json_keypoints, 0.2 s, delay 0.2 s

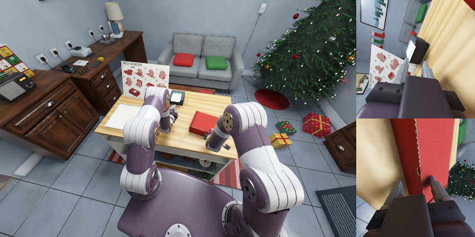R 467 -38 853, 68 2 -73, 73 2 68, 71. L 576 270 888, 96 13 -26, -22 -25 -94, 36. Base. Head 21 52. Camera 13 28 1544, 58 22 -78, 35 -94 0
{"right": {"points": [384.9, -39.8, 940.4, 433.6, -38.5, 821.8, 499.9, -36.7, 883.6]}, "left": {"points": [461.1, 254.0, 919.3, 569.6, 262.9, 861.4, 582.1, 276.7, 914.4]}, "base": [0.0, 0.0, 0.000], "head": [0.360, 0.901]}

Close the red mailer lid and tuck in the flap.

{"right": {"points": [385.6, -39.8, 939.4, 433.4, -38.6, 820.4, 499.8, -36.7, 881.3]}, "left": {"points": [491.0, 265.7, 911.0, 598.5, 284.2, 853.6, 612.4, 286.6, 908.0]}, "base": [0.0, -0.1, 0.000], "head": [0.358, 0.901]}
